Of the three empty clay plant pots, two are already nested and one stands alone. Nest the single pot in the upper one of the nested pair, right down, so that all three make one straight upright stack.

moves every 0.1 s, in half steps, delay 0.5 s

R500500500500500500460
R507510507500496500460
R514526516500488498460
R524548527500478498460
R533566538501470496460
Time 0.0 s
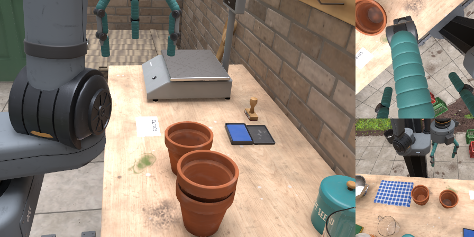C530 R483557417499600499517500401128e468482361

R537574539501468496460
R535578540501466496460
R531580538501466496460
R529582535501466496466
R526584531503466496500
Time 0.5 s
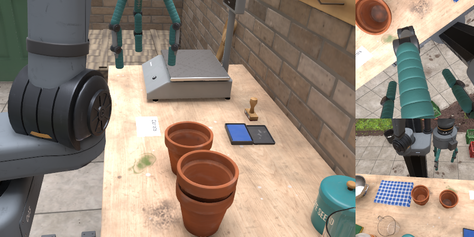C530 R487564421500600499528499404102e469483365

R526586527503466494500
R519588522503466494500
R514592518501466496500
R510578513502470498500
R505562507502476498500
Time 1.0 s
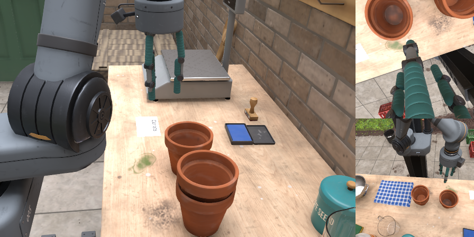C530 R496586431504600500556498417056e475488379

R500536502504486497500
R500514500502494498500
R500502500
hold
hold
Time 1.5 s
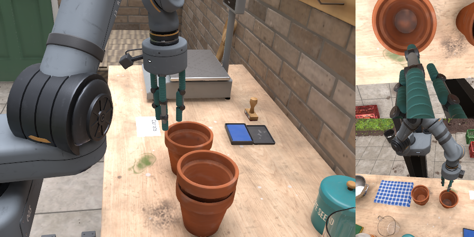C530 R500608436507600502578496437045e480496391

R500508500
R498524498
R498540498
R498550500
R500546500
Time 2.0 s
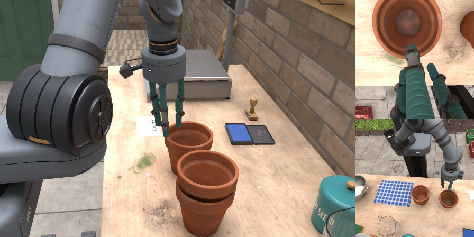C530 R500611436508600503580496441045e480498392

R500532500500500500460
R500516500502500500460
R500506500502500500460
hold
hold
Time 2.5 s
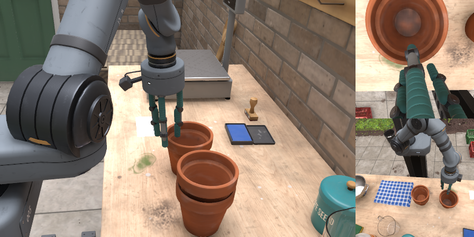C530 R500619436508600503580495441045e481502396

hold
hold
R500500500500500500460
hold
hold
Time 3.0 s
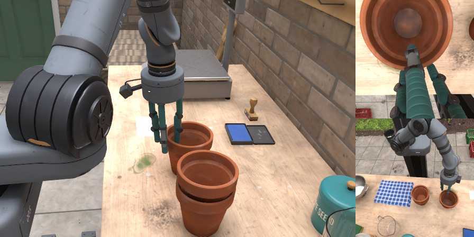C530 R500624436508600504580496441045e482504398

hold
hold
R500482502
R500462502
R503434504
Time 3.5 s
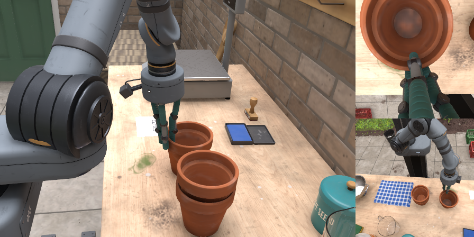C530 R500624436508600503580496440016e482504398

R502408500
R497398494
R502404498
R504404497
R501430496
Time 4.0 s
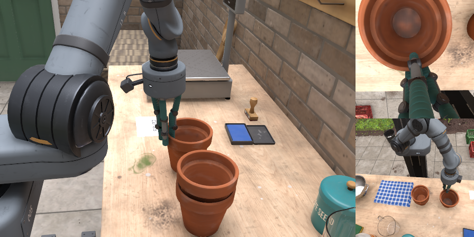C530 R500619436506600503580497441016e482503397

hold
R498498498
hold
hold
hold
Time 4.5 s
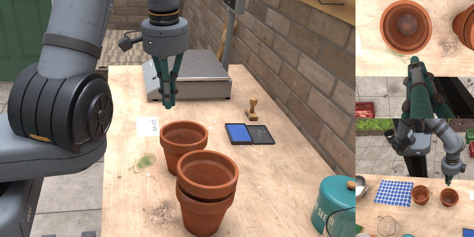C530 R500593436508600505580496441002e478492385

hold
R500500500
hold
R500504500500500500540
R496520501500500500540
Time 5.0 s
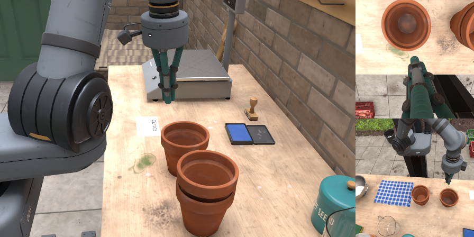C530 R500592436508600503580496441002e477491384

R490540501500500500540
R488562502500500500539
R488574502
R492568501
R496550501
R498524500
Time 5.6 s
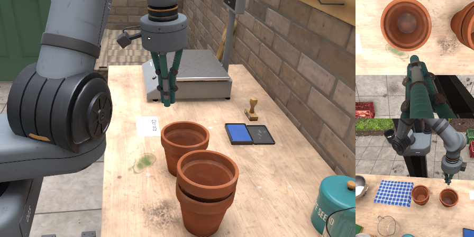C530 R499595435508600503580496441010e477491384

hold
R500500498
hold
R500502500
R500516500
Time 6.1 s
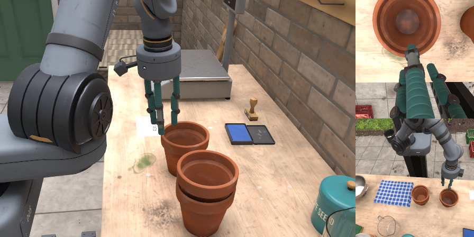C530 R497610436508600503580496441045e479497392

R500532500
R502546500
R500550502
R500542502
R500526500500500500460
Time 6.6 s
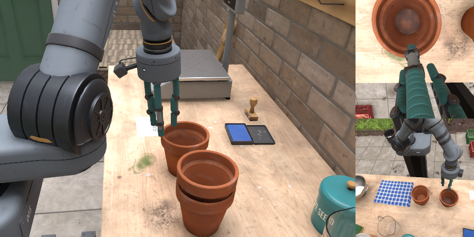C530 R497611436508600504580496440045e479497392

R500512500500500500460
R500506500500500500460
R500502500502500500460
hold
hold
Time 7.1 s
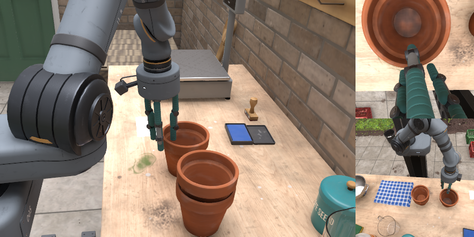C530 R497622436508600503580496440045e480503398

hold
hold
hold
hold
hold
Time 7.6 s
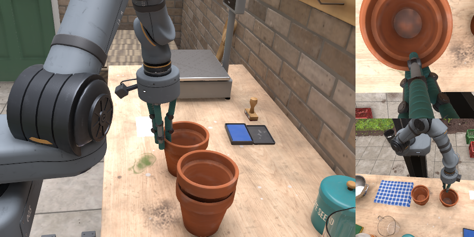C530 R497624436508600504580496440016e481504398

R500498502
hold
hold
R501480504
R501460504
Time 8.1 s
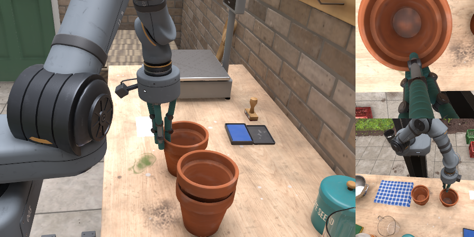C530 R497624435507600503580496440015e481504399

R502432502
R502408498501500496500
R502394498
R502392500
R502390498
R503388492
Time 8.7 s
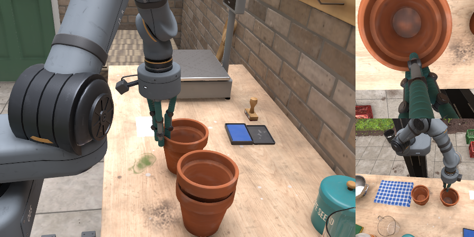C530 R497621436506600503580497441014e481502397

R507394473
R510402454
R517424429
R521446411
R521470398
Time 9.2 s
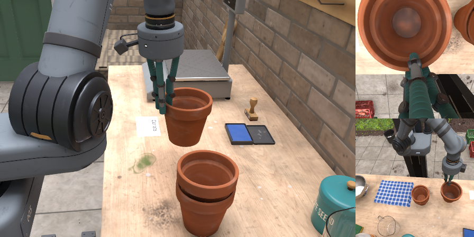C530 R497598436506600502580497441014e477491386

R523484396
R523494396
R521496398
R518500409
R514504424
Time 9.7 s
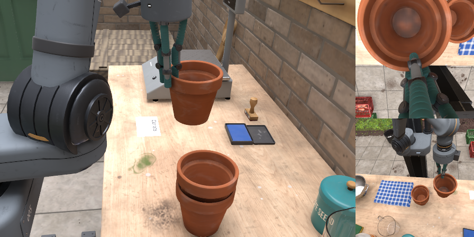C530 R500574422506600504581497441014e473484367

R511508444
R509506462
R506500481
hold
hold
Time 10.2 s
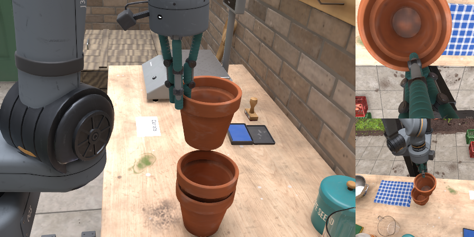C530 R505573395506600504581498441014e470482345

R498494500501500494500
hold
hold
R500514502
R500538502
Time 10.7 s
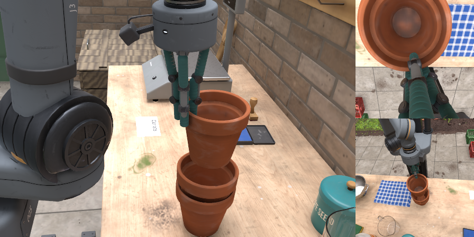C530 R507576386506600503580497441014e469482340

R498562502501500496500
R498572502
R498570500
R500560500
R500542500
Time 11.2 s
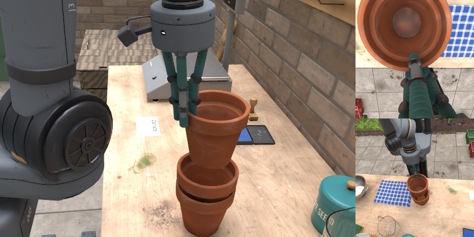C530 R507577386507600503580496441014e469482341

R498528498
R500514500
R500508500
R502504502
R502502502
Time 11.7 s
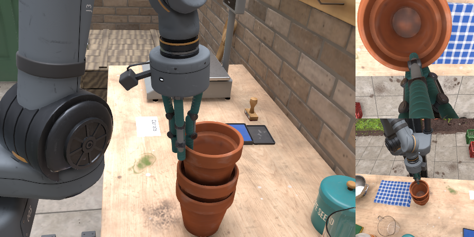C530 R507596387507600503580496441014e476483350

hold
hold
R500496502502500498500
hold
hold
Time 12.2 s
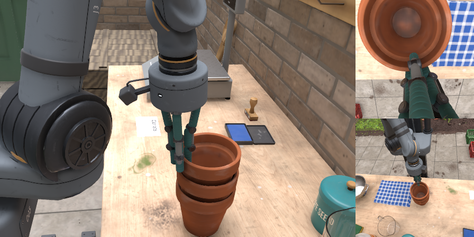C530 R507602386507600503580496440014e478484353

hold
R498494500502500498500
hold
hold
hold
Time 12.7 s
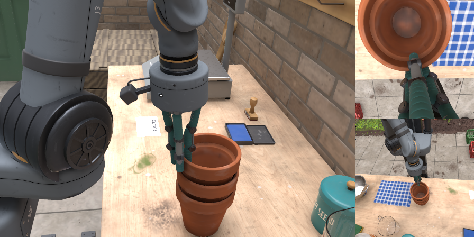C530 R507602386507600503580496440014e478484353

hold
hold
hold
hold
hold
R498500500500500500522
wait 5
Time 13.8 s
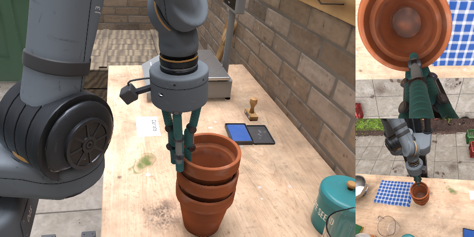C530 R507602386506600503579496439014e478484353

R502492498500498498540
R502472500502496498540
R500448498502498498540
R496422497500500500540
R487406494498500500540
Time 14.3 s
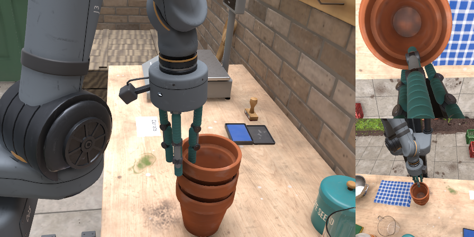C530 R507602386506600503579497439036e478484353

R474402487498500500540
R466412484500500500540
R468432486500502502540
R477456491498502502537e492502471
R490480497
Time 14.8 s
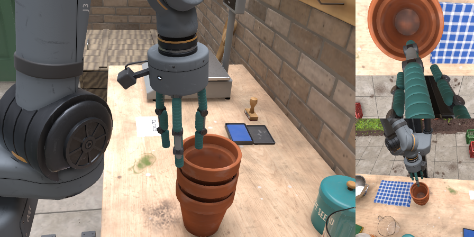C530 R507591386508600504580496441064e473482346

R496496499
hold
hold
hold
R502500500
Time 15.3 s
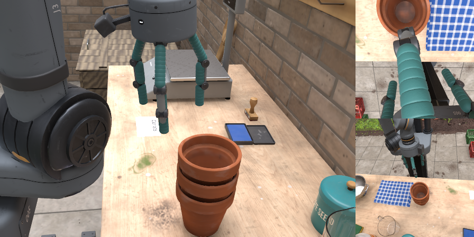C530 R499571383508600504580496440109e463482332

hold
hold
hold
hold
hold
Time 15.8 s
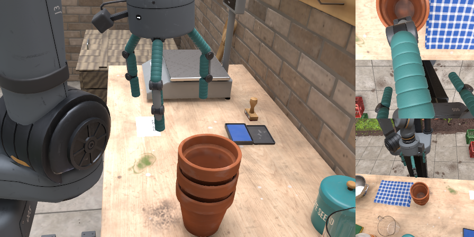C530 R499570383507600503580496440128e464482332

hold
hold
hold
hold
hold
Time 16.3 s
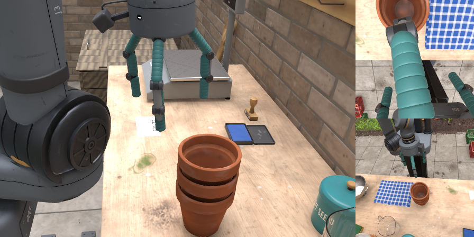C530 R499570383507600503580496440128e464482332

hold
hold
hold
hold
hold
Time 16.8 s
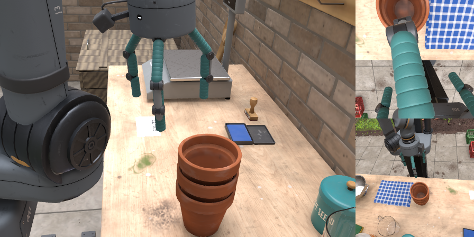C530 R499570383507600503580496440128e464482332

done
